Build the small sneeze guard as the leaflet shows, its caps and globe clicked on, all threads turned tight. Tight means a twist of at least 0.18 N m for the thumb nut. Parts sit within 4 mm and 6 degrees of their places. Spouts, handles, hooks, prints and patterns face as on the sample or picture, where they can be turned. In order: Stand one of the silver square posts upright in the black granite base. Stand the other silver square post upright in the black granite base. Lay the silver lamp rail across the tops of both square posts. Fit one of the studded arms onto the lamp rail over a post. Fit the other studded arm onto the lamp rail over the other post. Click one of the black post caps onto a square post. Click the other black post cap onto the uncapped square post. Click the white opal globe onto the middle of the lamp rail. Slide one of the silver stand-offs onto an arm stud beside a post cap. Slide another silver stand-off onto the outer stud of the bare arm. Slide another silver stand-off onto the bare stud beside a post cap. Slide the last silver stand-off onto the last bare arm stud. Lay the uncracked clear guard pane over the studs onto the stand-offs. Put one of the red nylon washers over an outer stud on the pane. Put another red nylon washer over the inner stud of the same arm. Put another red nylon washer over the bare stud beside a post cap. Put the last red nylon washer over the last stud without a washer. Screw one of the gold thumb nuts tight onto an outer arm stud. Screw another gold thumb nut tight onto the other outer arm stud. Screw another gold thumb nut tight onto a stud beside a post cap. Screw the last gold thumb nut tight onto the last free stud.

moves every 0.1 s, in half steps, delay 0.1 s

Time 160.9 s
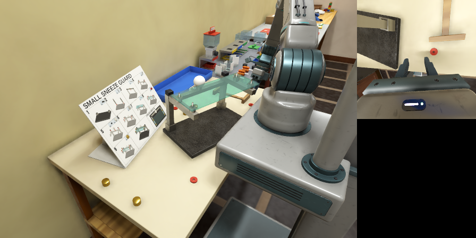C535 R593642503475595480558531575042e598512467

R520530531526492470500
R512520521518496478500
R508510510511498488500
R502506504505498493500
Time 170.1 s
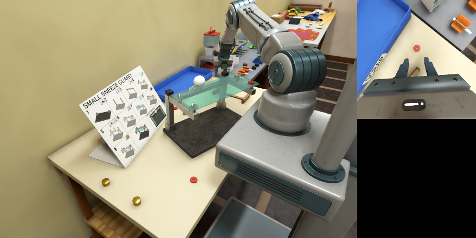C535 R562646575497595532599500511041e561545480

R497518539504504501500
R498510520503502500500
hold
hold
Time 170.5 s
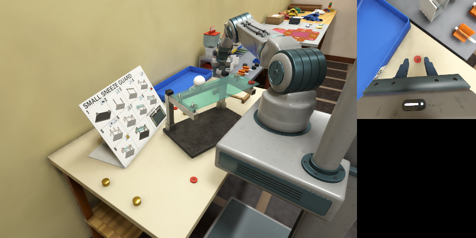C535 R561649580497594534600500509041e561554482

hold
hold
R500516500
R503532500
R504546498
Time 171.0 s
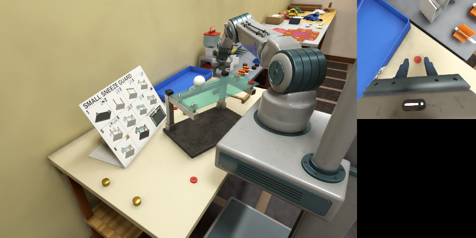C535 R561651580497594534600500509041e562557482

R503544500
R500540500
R500534500
R500520500
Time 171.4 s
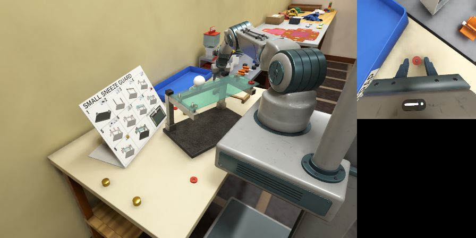C535 R561659580497594534600500509041e563564482

hold
hold
R500500500500502500460
R500500500
